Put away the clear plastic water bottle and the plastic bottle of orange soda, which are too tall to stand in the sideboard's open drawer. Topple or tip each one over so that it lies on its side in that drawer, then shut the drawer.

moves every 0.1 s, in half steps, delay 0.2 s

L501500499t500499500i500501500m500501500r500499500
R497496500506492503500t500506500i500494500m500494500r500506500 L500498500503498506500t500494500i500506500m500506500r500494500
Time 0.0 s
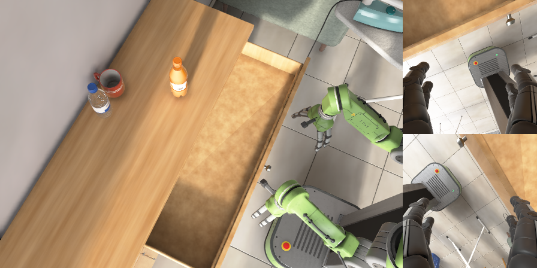C570 R608842381490599494451500587126t518426647i518574647m482574647r482426647e678809353 L570842311499600506575497566126t518574647i518426647m482426647r482574647e629809266

R494492500515480508500t500512500i500489500m500489500r500511500 L498498504506496516500t500488500i500512500m500512500r500488500
R490488501528464513500t500511500i500489500m500489500r500511500 L495496507511494530500t500489500i500511500m500511500r500489500
R486486502537450517500t500509499i500491499m500491499r500509499 L493494510514492542500t500491500i500505500m500505500r500495500
R481482503544442519500t500500501i500495501m500495501r500505501e520514498 L492492512518490546500i500504500m500504500r500496500e546544452
R480482505547438519500t500511502i500479502m500479502r500521502 L492492515521488549500t500503501i500506501m500506501r500494501
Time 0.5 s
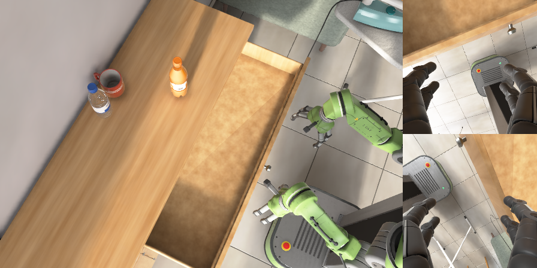C570 R605840381482598508433481571105t518440647i518560647m482560647r482440647e682812353 L569842313480597513572506569106t518560647i518439647m482439647r482561647e634819263

R481482506549438518500t500498500i500499500m500499500r500501500 L492492515523486549500t500492502i500523501m500523501r500477501
R481480506552440518500t500500499 L489488515523486549500t500500499i500501499m500501499r500499499
R477480507555444512500 L487490515525486548500t500493500i500507500m500507500r500493500
R474480507561448507500t500501499 L485488516528486548500t500503499i500490499m500490499r500510499
R474480507564450504500 L484486518529486547500t500502499
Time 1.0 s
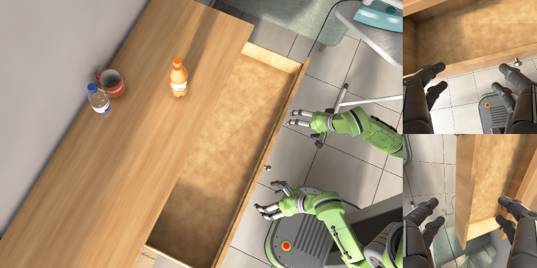C570 R600836383459586531414452518099t518441647i518556647m482556647r482445647e692817353 L565839316443579523559520578091t518556648i518450648m482450648r482550648e642826250

R474480507565452503500 L484486521531486545500e490494439
R473480509567456499500 L482484522531486545500
R471480510570460496500 L481484523532488544500
R470480509571464492500 L476480524535488544500
R468478510573466490500 L475476526536490543500
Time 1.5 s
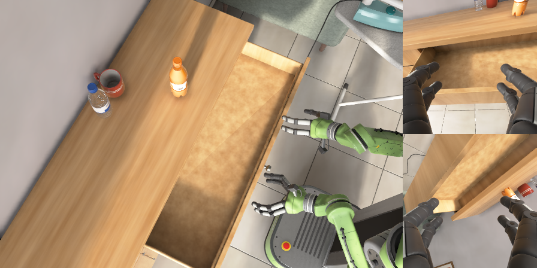C570 R591829387438558553422463449100t518442647i518558647m482558647r482442647e702819360 L559834322413538531539517591099t518558647i518443647m482443647r482557647e641828233

R467478511574470489500 L473472530536492543500
R467476511574476486500e488550505 L470468533538494541500e494512517
R467476511577480484500 L463458537536500540500
R464474514577484481500 L459448541535508538500
R464476514577488478500 L451438545531520534500
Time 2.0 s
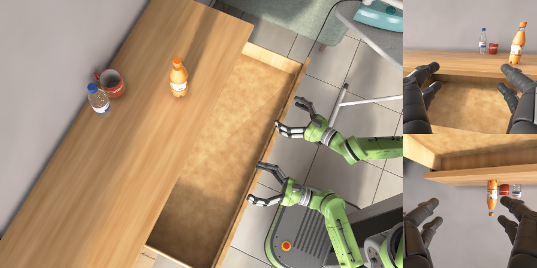C570 R583822390428525564438517424100t518442647i518558647m482558647r482442647e701826363 L552824330405494531531499595100t518558646i518442647m482442647r482558647e638832239

R461472514577492478500 L448430547524532529500
R461470514575496478500 L447428546512540519500
R463472513570498476500 L449432542500544508500
R468476513562500479500 L460440531494540503500
R477482507546500485500 L475454517494528497500
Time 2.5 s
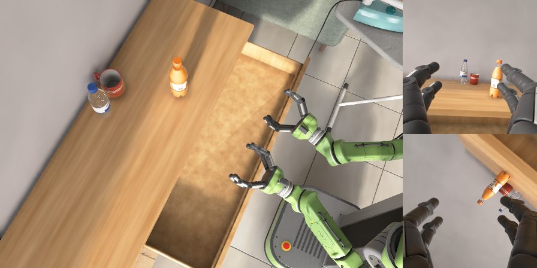C570 R572814393426496567452573451100t518442647i518558647m482558647r482442647e695829360 L539807344420470552557492582100t518558646i518442647m482442647r482558647e640836254

R486486505532500490500 L485466511495520494500
R488488505524500491500 L488470508493516493500
R488488505524500491500 L488470508493514493500
R487488507524500491500e494504497 L487472509493514493500e492438512
R484486506529500487500e489500494 L485470514492514491500e494466508
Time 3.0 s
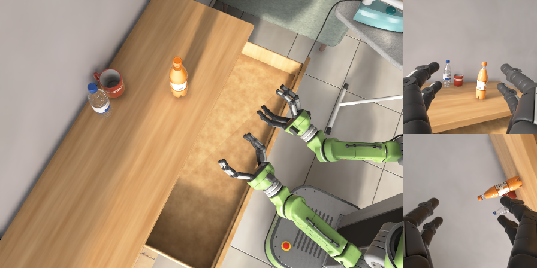C570 R567810395425483564461589477100t518442647i518558647m482558647r482442647e691830358 L534798348431476568571494570100t518558646i518442647m482442647r482558647e638824259

R476480509539500483500 L481462518488516484500
R470478511548500481500 L476456522486516475500
R465470515556500478500 L476454522483516472500
R461466517565502473500 L481458518484512474500e462452524
R455460519572502469500 L485470511488506478500e467484520
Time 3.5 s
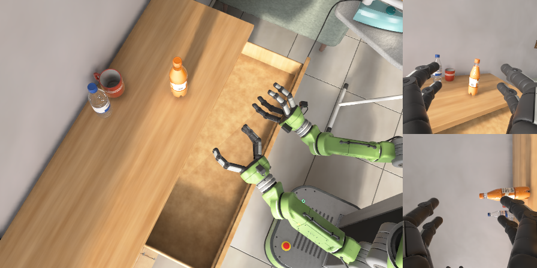C570 R560805398421473555476596513100t518442647i518558647m482558647r482442647e686831355 L529789354439494579579489560100t518558646i518442647m482442647r482558647e632809265

R451458521575500466500 L493484504
R447456522574500465500
R445452523574498465500
R444446524572496464500
R438442527570496461500
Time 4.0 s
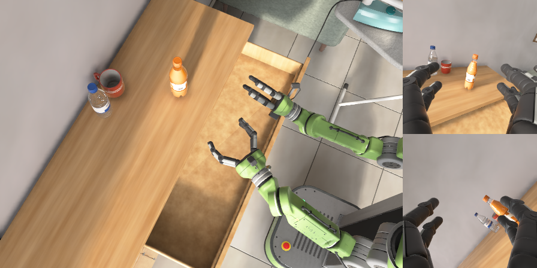C570 R546794403413467535502571571100t518442647i518558647m482558647r482442647e673830356 L527786355441504581579484559100t518558646i518442647m482442647r482558647e628806268

R431436528566496456500e422448539 Le500502500
R425430528559496452500
R421428532546498444500
R419426530534502436500
R431428528522504439500
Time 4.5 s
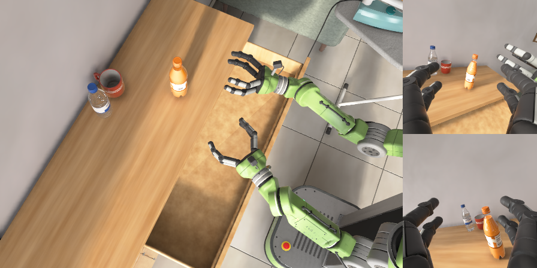C570 R527779410402489518516519597100t518442647i518558647m482558647r482442647e651816366 L527786355441504581579484559100t518558646i518442647m482442647r482558647e628807268

R448440520512504448500
R467460511504502463500
R487478501
hold
hold
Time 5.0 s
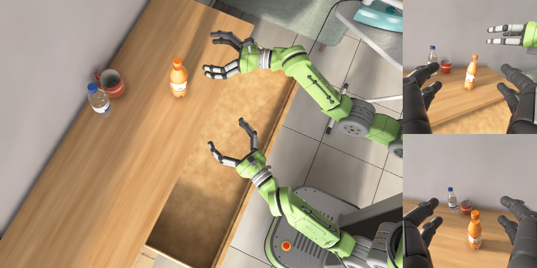C570 R514769415405523521521500598100t518442647i518558647m482558647r482442647e633797374 L527786355441504581579484559100t518558646i518442647m482442647r482558647e628807268

R503496497500500500500
hold
Re496500501 Le497500500
R501504499e496506501 L501504499e497504500
R501512499e497514500 L501514499e497514500
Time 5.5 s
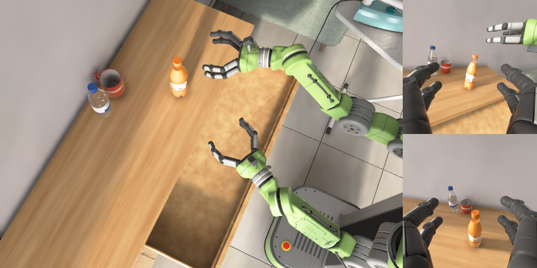C570 R515768415405524521522500598100t518442647i518558647m482558647r482442647e632795374 L527786355441504581579484559100t518558646i518442647m482442647r482558647e628807268

R501522499e500522500 L504524499e497524500
R501532499e500530500 L503534500e500530500
R503538497e503534500 L501538499e500532500
R501534499e501532499 L501534499e497532500
R501528499e499530501 L501528499e497530500
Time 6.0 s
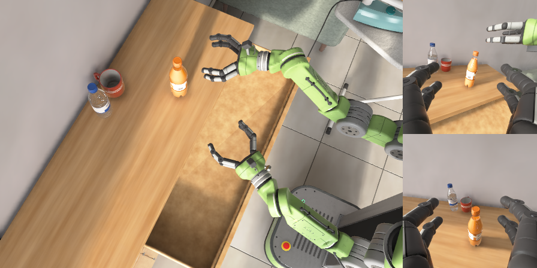C570 R514774415405524521522500598100t518442647i518558647m482558647r482442647e632800374 L527792355441504581579484559100t518558646i518442647m482442647r482558647e628811267

R503528500e499530501 L503528500e497530500
R504530499e499532501 L503530497e497530500
R504530499e500530500 L503532497e497532500
R501530499e500530500 L501530499e497532500
R501528499e497530500 L503528500e497530500
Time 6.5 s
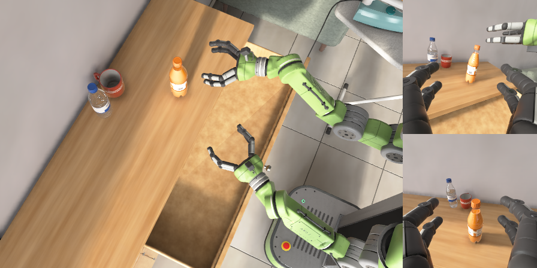C570 R515783415405524521521500598100t518442647i518558647m482558647r482442647e633810374 L527801355441504581579484559100t518558646i518442647m482442647r482558647e628821267

R501528499e499530501 L503528500e497530500
R501528499e499530501 L501530499e497530500
R501528499e497530500 L501528499e497530500
R501528499e499530501 L501530499e497530500
R504528499e500530500 L501530499e497530500
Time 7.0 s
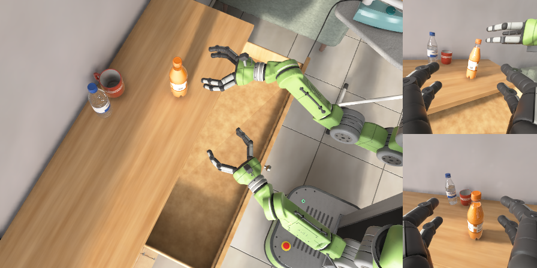C570 R514791415405524521522500598100t518442647i518558647m482558647r482442647e633818374 L527809355441504581579484559100t518558646i518442647m482442647r482558647e628829267

R504526499e499528501 L503526497e497530500
R503526500e497530500 L503526497e497530500
R501528499e497530500 L503528500e497530500
R501530499e497530500 L503530500e497530500
R501530499e500530500 L501530499e497530500
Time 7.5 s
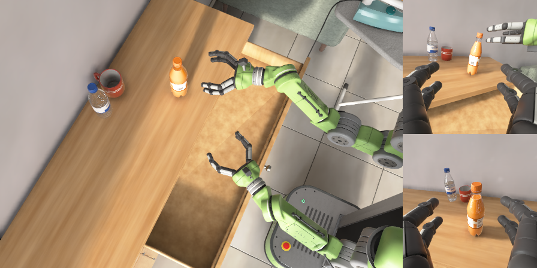C570 R515799415405524521522500598100t518442647i518558647m482558647r482442647e633825374 L527816355441504581579484559100t518558646i518442647m482442647r482558647e628836267

R501528499e499530501 L501530499e497530500
R501528499e499530501 L501528499e497530500
R501528499e499530501 L503528500e497530500
R501528499e500528500 L501528499e497530500
R504526499e500528500 L501528499e497528500
